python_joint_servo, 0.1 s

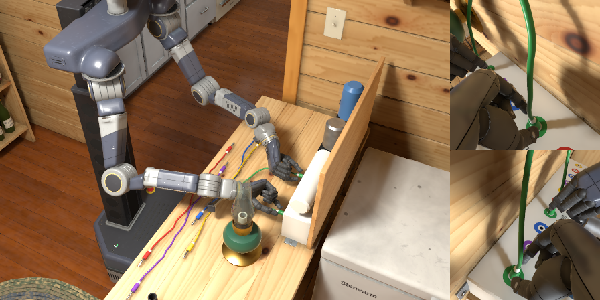R joints 54 35 -60 77 69 -38 -128, 660 -258 68, 91 -19 -36, 13 98 -18, 10, tips 15 29 124, 15 64 125, 6 44 72, -10 41 63, -22 40 56. L joints -14 40 -19 58 27 -35 -112, 685 -84 66, 94 -2 -33, 14 93 35, 9, tips 15 -30 124, 16 -64 125, 7 -43 73, -10 -40 65, -22 -40 56. Torso joints 581. Base. Camera 840 -1229 1235, -25 69 -68, 94 33 -1
right.servo_j([0.947, 0.618, -1.043, 1.343, 1.210, -0.656, -2.240])
right.gripper.move(0.010)
right.move_thumb(0.015, 0.029, 0.124)
right.move_index(0.015, 0.064, 0.125)
right.move_middle(0.006, 0.044, 0.072)
right.move_ring(-0.010, 0.041, 0.063)
right.move_little(-0.022, 0.040, 0.056)
left.servo_j([-0.245, 0.692, -0.335, 1.015, 0.480, -0.619, -1.961])
left.gripper.move(0.009)
left.move_thumb(0.015, -0.030, 0.124)
left.move_index(0.016, -0.064, 0.125)
left.move_middle(0.007, -0.043, 0.073)
left.move_ring(-0.010, -0.040, 0.065)
left.move_little(-0.022, -0.040, 0.056)
torso.move(0.581)
base.move(0.000, 0.000, 0.000)

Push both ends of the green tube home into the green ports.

right.servo_j([0.941, 0.640, -1.043, 1.429, 1.025, -0.729, -1.952])
right.gripper.move(0.012)
right.move_thumb(0.015, 0.028, 0.124)
right.move_index(0.015, 0.066, 0.125)
right.move_middle(0.006, 0.044, 0.074)
right.move_ring(-0.010, 0.041, 0.065)
right.move_little(-0.022, 0.040, 0.058)
left.servo_j([-0.286, 0.711, -0.301, 1.075, 0.343, -0.743, -1.762])
left.gripper.move(0.013)
left.move_thumb(0.015, -0.027, 0.124)
left.move_index(0.015, -0.066, 0.125)
left.move_middle(0.007, -0.043, 0.074)
left.move_ring(-0.010, -0.041, 0.065)
left.move_little(-0.022, -0.040, 0.058)
base.move(-0.001, 0.000, 0.000)
